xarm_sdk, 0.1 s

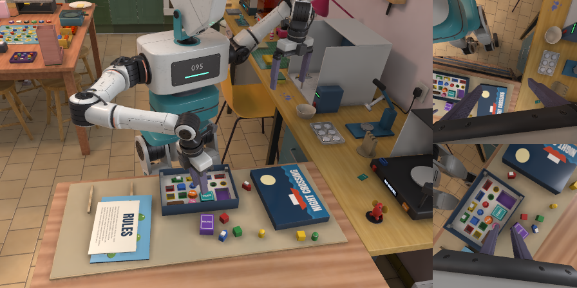R 491 -167 136, -2 18 -98, 100 9 0, 33. L 337 284 336, 0 0 -100, 0 100 0, 128. Base. Camera 1193 -567 931, -67 43 -61, 51 86 5
right.set_servo_cartesian([490.6, -167.4, 135.8, -179.7, -10.7, 95.4])
right.set_gripper_position(220)
left.set_servo_cartesian([337.0, 284.1, 335.9, -180.0, 0.1, -180.0])
left.set_gripper_position(850)
base.move(0.0, 0.0, 0.0)

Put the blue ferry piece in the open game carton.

right.set_servo_cartesian([519.9, -165.4, 134.8, -179.9, -8.2, 80.4])
left.set_servo_cartesian([336.9, 283.8, 335.6, -180.0, 0.0, -180.0])
